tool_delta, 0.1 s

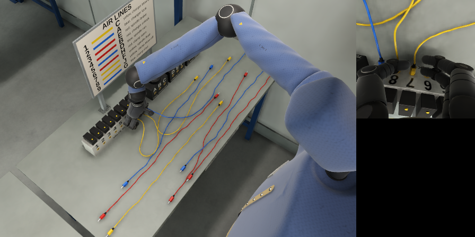R -206 1340 890, -12 98 13, -51 5 -86, 23, tips 0 -23 158, 15 22 160, -15 22 160. Base. Camera 2230, 0 83 56, 100 0 0

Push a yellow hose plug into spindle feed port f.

R503500495500500500499t500499500i500500500m500500500 B500500500
